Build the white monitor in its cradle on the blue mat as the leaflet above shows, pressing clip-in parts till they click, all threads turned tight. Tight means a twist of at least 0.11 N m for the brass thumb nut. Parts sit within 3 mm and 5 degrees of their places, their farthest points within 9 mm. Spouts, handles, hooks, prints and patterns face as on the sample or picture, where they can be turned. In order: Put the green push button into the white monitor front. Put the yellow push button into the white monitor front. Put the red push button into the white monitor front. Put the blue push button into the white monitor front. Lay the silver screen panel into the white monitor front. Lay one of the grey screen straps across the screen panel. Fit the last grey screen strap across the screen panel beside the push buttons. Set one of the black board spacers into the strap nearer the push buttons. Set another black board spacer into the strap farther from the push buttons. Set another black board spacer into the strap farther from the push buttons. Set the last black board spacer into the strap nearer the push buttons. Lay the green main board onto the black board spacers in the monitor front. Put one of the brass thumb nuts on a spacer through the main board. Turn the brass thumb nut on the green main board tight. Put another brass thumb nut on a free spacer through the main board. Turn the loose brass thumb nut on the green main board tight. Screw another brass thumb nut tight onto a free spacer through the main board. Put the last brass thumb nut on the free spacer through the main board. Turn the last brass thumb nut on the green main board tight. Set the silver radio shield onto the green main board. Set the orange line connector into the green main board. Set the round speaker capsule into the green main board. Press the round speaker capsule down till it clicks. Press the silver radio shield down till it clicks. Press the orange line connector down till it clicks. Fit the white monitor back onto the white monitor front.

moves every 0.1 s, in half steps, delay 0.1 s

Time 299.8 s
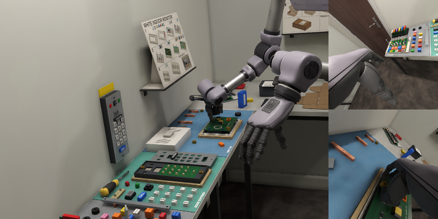C518 R541673717499600500534500594003t511532608i522557610m505544564r488541557l473539552e608591694 L551610478500600500593500536096t515512623i526395624m505394625r484394622l460398603e639578531

R504502498500504498500m500501499r500501499l500501499
R504502498500518498500
R504502498498530500500
R504502498498532500500
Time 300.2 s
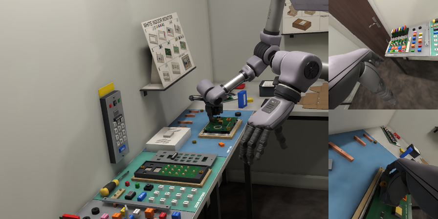C518 R542673717500600501542500591004t512532608i522557610m505545563r488542556l472540551e605590693 L551610478500600500593500536096t515512623i526395624m505394625r484394622l460398603e639578530

R504502498500526498500
R504502498500516498500
hold
Rt510518491i499482487r500501500
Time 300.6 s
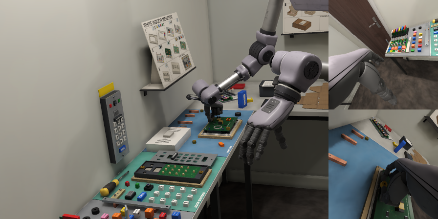C518 R542673717500600501555499583004t511532608i522557610m505545563r488542556l472540551e601590692 L551610478500600500593500536096t515512623i526395624m505394625r484394622l460398603e639578530

hold
Rt507514494i499486491
R504502498498498500500t502505498i500495497
R504502498498494500500t499500500i500501500r500499500
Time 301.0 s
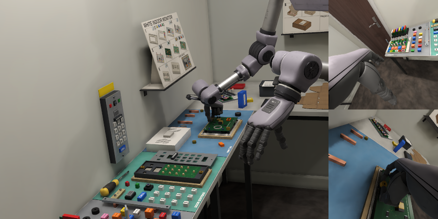C518 R542673716500600500555500583004t512532608i522557610m505545563r488543556l472540551e602590692 L551610478500600500593500536096t515512623i526395624m505394625r484394622l460398603e639578530

R504502500500478500500t499499500
R502502500500456500500i500501500
R500502502498430502500t500499500i500501500
R500502504498412502500t500497500i500503500
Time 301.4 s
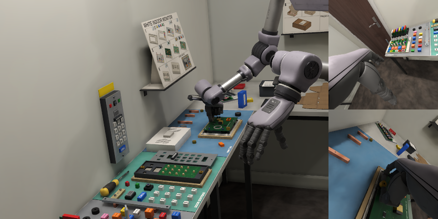C518 R542673716500600500535500594006t512530608i522558610m505545563r488542556l472540551e610591694 L551610478500600500593500536096t515512623i526395624m505394625r484394622l460398603e639578530

R500502504500402502500t501493501i501508500m500499503r500499503l500499502
R498500502500402502500t503494500i501509500m500500506r500499505l501498505
R498500500500416502500t504495500i501508500m500500506r500500506l501498506
R498500500500432502500i500502500m500500506r500499506l500499505
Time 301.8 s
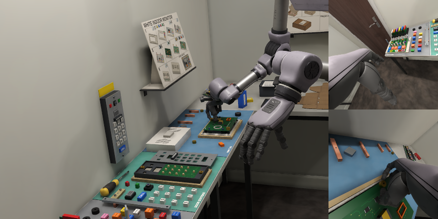C518 R542673717500600500468500595015t514525608i523566610m505544567r488541560l473538554e625590701 L551610478500600500593500536096t515512623i526395624m505394625r484394622l460398603e639578530

R498500500500460502500t502500500i500498500m500499505r500499505l500500504
Rm500499504
Rt500502501i500498500
hold
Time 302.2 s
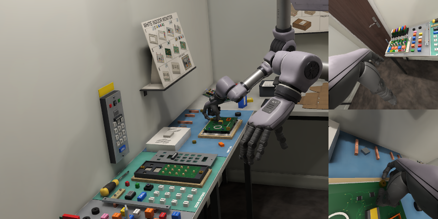C518 R542673717500600500447500585015t516524608i523565610m505543573r489540566l473538559e628589704 L551610478500600500593500536096t515512623i526395624m505394625r484394622l460398603e639578530

Ri500498500
R500500500t499504500i499495500
Rt499504500
R500500500500502500500t499504500i499495500
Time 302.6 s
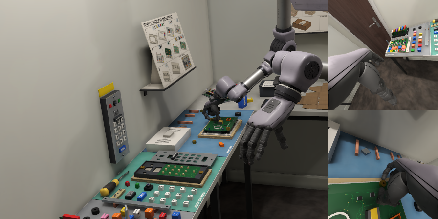C518 R542673717500600500447500585009t516528608i522561610m505543574r489540566l473538559e629589704 L551610478500600500593500536096t515512623i526395624m505394625r484394622l460398603e639578530

R500500500500506500500t500503500i500495500
R500500500500516500500t500503500i499495500
R500500500500530500500t500499500i500499500
R500502498500548500500t501506497i500494496m500500499r500500499l500500499
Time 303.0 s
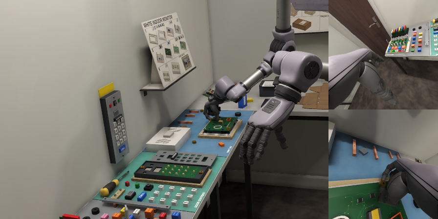C518 R542673717499600500457500590006t515530609i522557610m505543574r489540566l473538559e627590702 L551610478500600500593500536096t515512623i526395624m505394625r484394622l460398603e639578530

R502502498500560498500t502513494i499488492m500500497r500500497l500500497
R500500496500566498500t503517492i499485489
R502500498500568498500m500500497r500500497
R502500498500568500500t506518492i499482489m500500497r500500497l500500498
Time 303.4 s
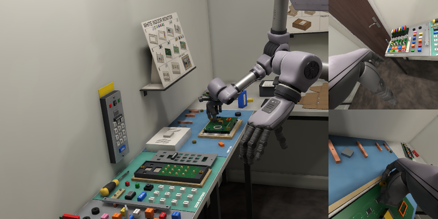C518 R542673717500600500503500600004t511531608i522557609m505543571r489540563l473538556e616591696 L551610478500600500593500536096t515512623i526395624m505394625r484394622l460398603e639578531

R502500498500566498500m500500497l500500498
R500500496500558498500m500500497r500500497l500500498
R498500496502544498500t509518491m500500497l500501498
R500500498500524498500t510518491m500500497r500501497l500501498
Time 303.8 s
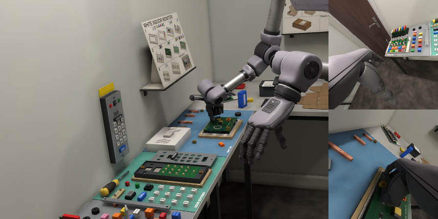C518 R542673717500600500543500590002t509532608i522555610m505543567r489540559l473538554e606591693 L551610478500600500593500536096t515512623i526395624m505394625r484394622l460398603e639578531

hold
R500500498500502500500m500501498r500501498l500501498
hold
hold
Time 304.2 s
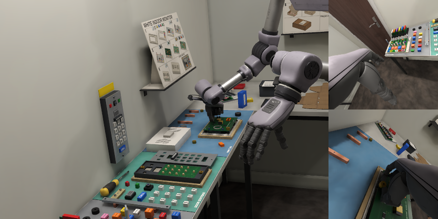C518 R542673717500600500546500589003t509532608i522555610m505544564r488541556l472540551e605590693 L551610478500600500593500536096t515512623i526395624m505394625r484394622l460398603e639578530

Rt509514493i499487491m500501499r500501499
R500500498498502500500t503505498i499495497m500500499r500501500
Rt500499500i500501500m500499501r500500501
Rm500499501r500499501
Rt500499500i500501500
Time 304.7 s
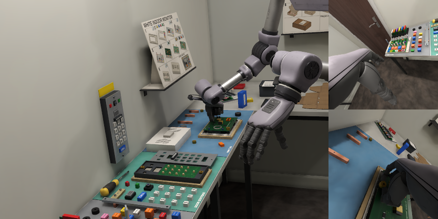C518 R542673716500600500547500588004t509531608i522557610m505544564r488542557l472540551e605590693 L551610478500600500593500536096t515512623i526395624m505394625r484394622l460398603e639578530

R500496500t500498500i500501500
R500484500t500496500i500503500
R500472500t502494500i501509499m500500503r500499502l500499503
R500466502500498500500t504495500i501509499m500500506r500499505l500499504
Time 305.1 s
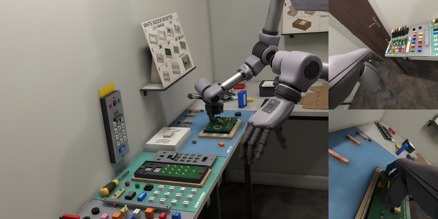C518 R542670716500600500547500588010t509527608i522561610m505544565r488541557l472539552e606590694 L551610478500600500593500536096t515512623i526395624m505394625r484394622l460398603e639578530

R500470502t505498500i501506500m500500506r500499506l500499505
R500482500t504501500i500501500m500500506r500500506l500499504
Rt503502500m500500504r500500504l500499504
Rm500500503
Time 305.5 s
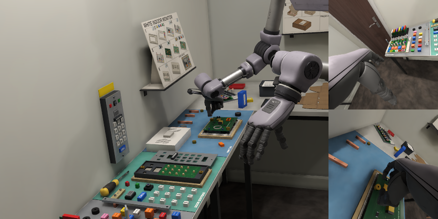C518 R542665716500600500546500589013t515526608i523566609m505543573r489540565l473538558e608590696 L551610478500600500593500536096t515512623i526395624m505394625r484394622l460398603e639578530

Rr500500501
R500500500r500500501
L500504500
R500498500e505512505 L500514500e500514500
Re507524509 L500524500e500524500
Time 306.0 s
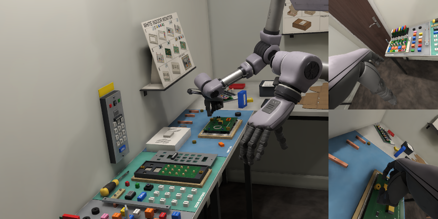C518 R542665716500600500546501589013t515527608i523566609m505543574r489540566l473538559e608591696 L551611478500600500593500536096t515512623i526395624m505394625r484394622l460398603e639578531

Re510532513 L500530500e500532500
Re508534513 L500530500e500534500
Re508534513 L500534500e500536500
R500500502e506534513 L500536500e500538500
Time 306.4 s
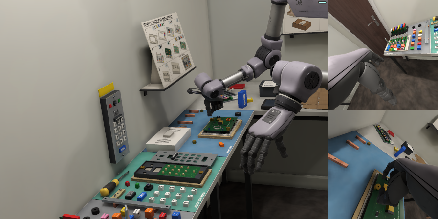C518 R542665716500600500546500589013t515527608i523566609m505543574r489540566l473538559e610598699 L551618478500600500593500536096t515512623i526395624m505394625r484394622l460398603e639586531

Re503532512 L500532500e500534500
R500502500e503528510 L500528500e500530500
Re501520506 L500522500e500522500
L500512500e500512500
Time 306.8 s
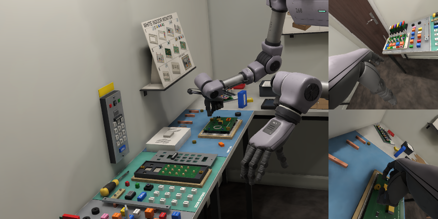C518 R542666716500600500546500589013t515527608i523566609m505543574r489540566l473538559e611604702 L551624478500600500593500536096t515512623i526395624m505394625r484394622l460398603e639592530

hold
hold
hold
hold
R492502487500498500500t500499500i500501500
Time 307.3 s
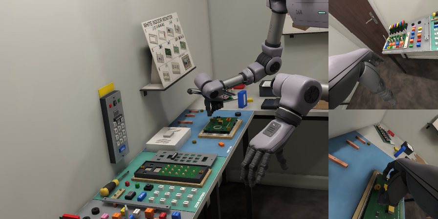C518 R542665716500600500546500589013t515527608i523566609m505543574r489540566l473538559e611604702 L551625478500600500593500536096t515512623i526395624m505394625r484394622l460398603e639593530

R482504470500496500500
R470508447500492500500
R459510430502490500500
R452510417502490500500
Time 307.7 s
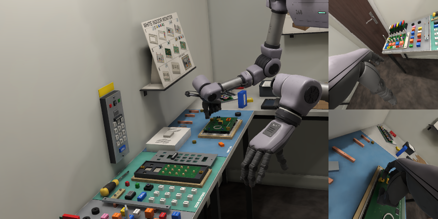C518 R536667706500600500542500591014t515526608i523567609m505543574r489540566l473538559e606606691 L551625478500600500593500536096t515512623i526395624m505394625r484394622l460398603e639593530

R449510409500490500500
R447512408500488502500
R447512410500488502500
R449512411500488500500
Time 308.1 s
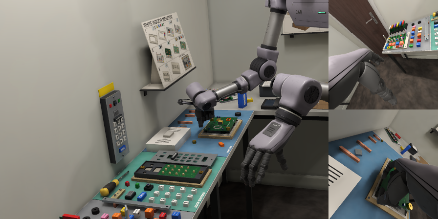C518 R525669687500600501534500594014t515526608i523567609m505543574r489540566l473538559e596604673 L551625478500600500593500536096t515512623i526395624m505394625r484394622l460398603e639593531

R449512413500488500500
R459516426500490500500
R469520445498494502500
R482526470498496502500
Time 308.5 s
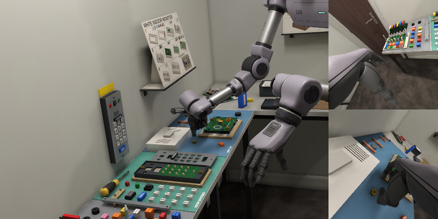C518 R516673671500600501527499596014t515526608i523567609m505543574r489540566l473538559e585598660 L551625478500600500593500536096t515512623i526395624m505394625r484394622l460398603e639593531

R493528489
R500520500
R500510500500500500500
hold
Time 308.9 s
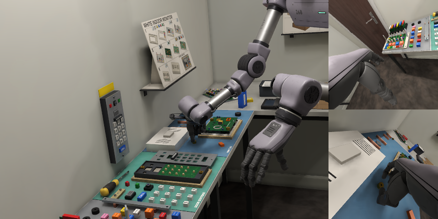C518 R515677669500600500526500596014t515526608i523567609m505543574r489540566l473538559e582596658 L551625478500600500593500536096t515512623i526395624m505394625r484394622l460398603e639593530

hold
hold
R500500502
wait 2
R502508500
R502516500
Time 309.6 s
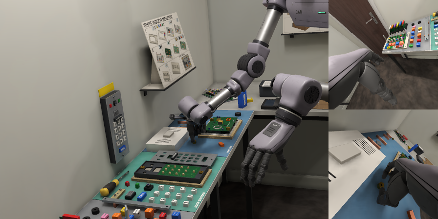C518 R515677669500600500526500596014t515526608i523567609m505543574r489540566l473538559e582596658 L551625478500600500593500536096t515512623i526395624m505394625r484394622l460398603e639593530

R502518500
R500516500
hold
hold
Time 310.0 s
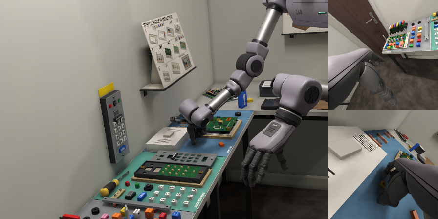C518 R516681669500600500526500596014t515526608i523567609m505543574r489540566l473538559e579595658 L551625478500600500593500536096t515512623i526395624m505394625r484394622l460398603e639593530

R500500500
hold
Rt500502500i500498500
Rt500505500i499495500
hold
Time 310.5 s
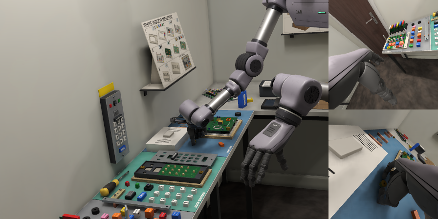C518 R516681669500600500526500596011t515528608i523565609m505543574r489540566l473538559e580595658 L551625478500600500593500536096t515512623i526395624m505394625r484394622l460398603e639593530

Ri499495500
Ri499495500
Rt500501500i499495500
Rt500502500i500499500
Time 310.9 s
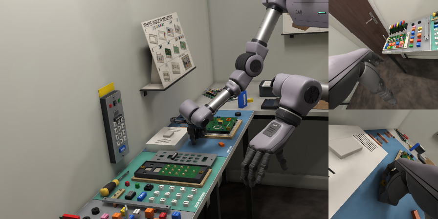C518 R516681669500600500526500596006t515531608i522559610m505543574r489540566l473538559e580595658 L551625478500600500593500536096t515512623i526395624m505394625r484394622l460398603e639593530

Rt501501499i500498499
Rt501504498i500496497m500500497r500500497l500500498
Rt501507497i499492496
R500498500i500493496m500500497r500500497l500500497
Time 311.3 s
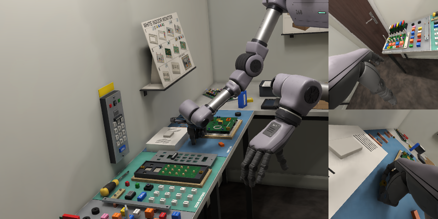C518 R516681669500600500526500596004t516532608i522558609m505543572r489540564l473538558e580595658 L551625478500600500593500536096t515512623i526395624m505394625r484394622l460398603e639593530

R500484500500498500500t501508497i500492496m500500497r500500497
R500468500500496500500m500500497r500500497l500500498
R506462503500490500500m500500497r500500497l500500498
R511464509500484500500m500500497r500501497l500500498
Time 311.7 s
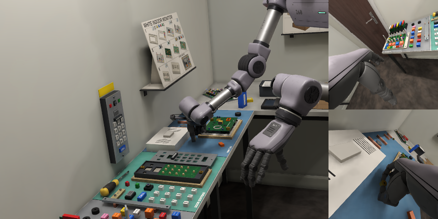C518 R516675669500600500523500597004t515532608i522558609m505543568r489540560l473538555e585598659 L551625478500600500593500536096t515512623i526395624m505394625r484394622l460398603e639593530

R518474512500478500500
R520484514500472500500m500500497r500501497l500501498
R520494514500466500500
R522496516500464500500
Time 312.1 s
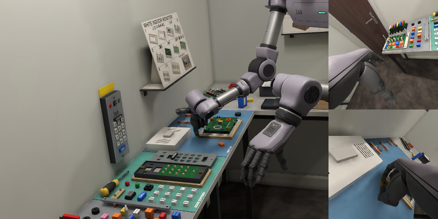C518 R520671672500600500502500600004t515532608i522558609m505544565r488541557l473538553e597603663 L551625478500600500593500536096t515512623i526395624m505394625r484394622l460398603e639593530

R524496515500464500500i499491496m500501498r500501499l500501498
R524498515500464500500
R522498516500464502500
R524496517500462502500
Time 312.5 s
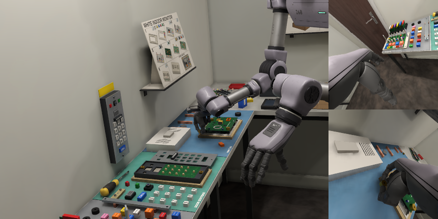C518 R525670676500600500475500597004t515532608i522558610m505545563r488542556l472539551e610607669 L551625478500600500593500536096t515512623i526395624m505394625r484394622l460398603e639593530

R524496517500462500500
R524496517500462500500
R522496517500464500500
R524496517500464500500
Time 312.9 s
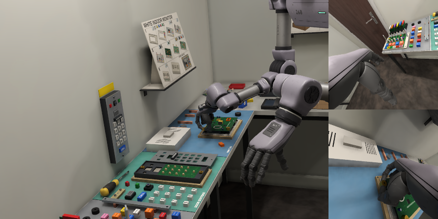C518 R530670679500600500449500586004t515532608i522558610m505545563r488542556l472539551e622608675 L551625478500600500593500536096t515512623i526395624m505394625r484394622l460398603e639593530

R524496517500462502500
R524498517500462502500
R526498517500462500500
R524496517500464500500
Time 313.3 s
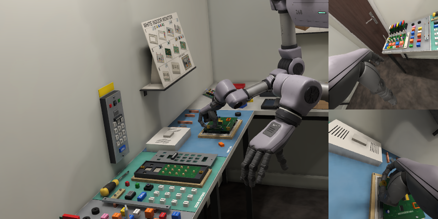C518 R535669683500600501427500569004t515532608i522558610m505545563r488542556l472539551e632607683 L551625478500600500593500536096t515512623i526395624m505394625r484394622l460398603e639593530

R524496517500464500500
R522496517500464500500
R524496515498462500500
R524496517498462500500
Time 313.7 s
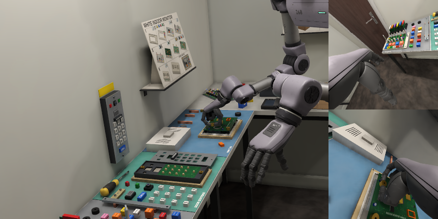C518 R540668686500600500411500546004t515532608i522558610m505545563r488542556l472539551e641605693 L551625478500600500593500536096t515512623i526395624m505394625r484394622l460398603e639593530

R524498517500464500500
R524498517500462500500
R524496517500462500500
R524496517500464500500
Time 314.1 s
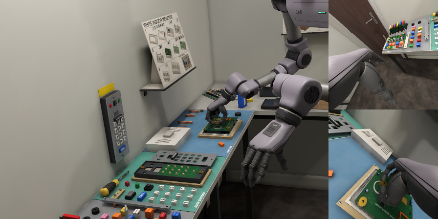C518 R546667690500600501402500519004t515532608i522558610m505545563r488542556l472539551e647600705 L551625478500600500593500536096t515512623i526395624m505394625r484394622l460398603e639593530

R522496517500464500500
R524496517498462500500
R524496519498462500500
R524496517500464500500
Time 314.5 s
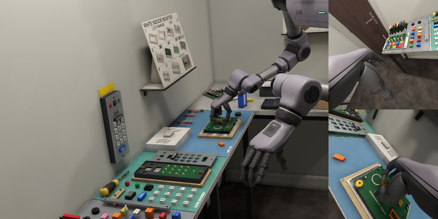C518 R551666694500600500400500492004t515532608i522558610m505545563r488542556l472539551e649594718 L551625478500600500593500536096t515512623i526395624m505394625r484394622l460398603e639593530

R524496517500464500500
R524496517500464500500
R522496517500462500500
R522496517500462498500
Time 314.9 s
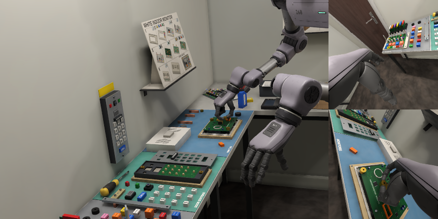C518 R556666698499600501406500465004t515532608i522558610m505545563r488542556l472539551e649585731 L551625478500600500593500536096t515512623i526395624m505394625r484394622l460398603e639593530

R522496517500464498500
R524496517498464500500
R524496517498464500500
R524496517500464500500
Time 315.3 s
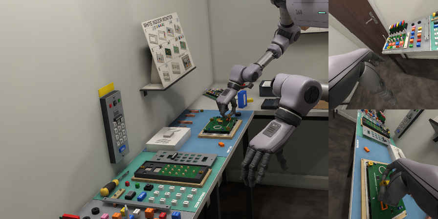C518 R561665701499600500419500441004t515532608i522558610m505545563r488542556l472539551e644575743 L551625478500600500593500536096t515512623i526395624m505394625r484394622l460398603e639593530

R520498516500466500500
R520502514500470498500t500507498i499491494r500501500l500501500
R516510512500478498500
R511518509500484498500
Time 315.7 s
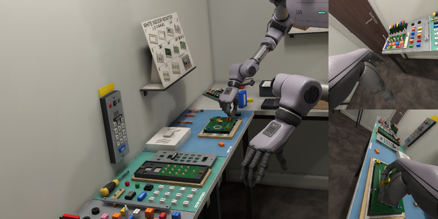C518 R565665704500600500434500425004t514532608i522558610m505545563r488543556l472540551e638568750 L551625478500600500593500536096t515512623i526395624m505394625r484394622l460398603e639593530

R506524503500488500500
R502526500
R502520500
hold
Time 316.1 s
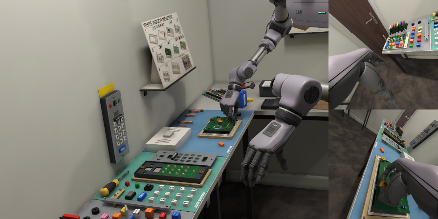C518 R566670705499600500438500421004t514532608i522557609m505545563r488543556l472540551e638571748 L551625478500600500593500536096t515512623i526395624m505394625r484394622l460398603e639593530

hold
hold
R500500500t502508497
hold
hold
